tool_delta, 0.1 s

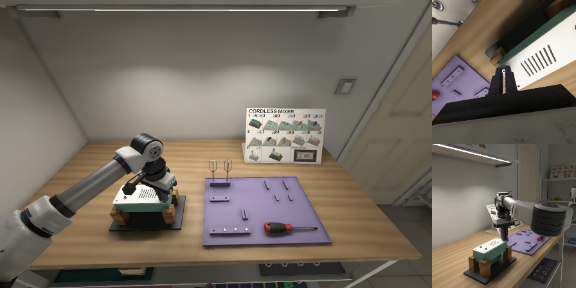R -185 496 348, 0 100 0, -91 1 41, 7. Base. Camera 637, 0 60 80, 100 0 0

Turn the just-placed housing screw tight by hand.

R500500500500500500515
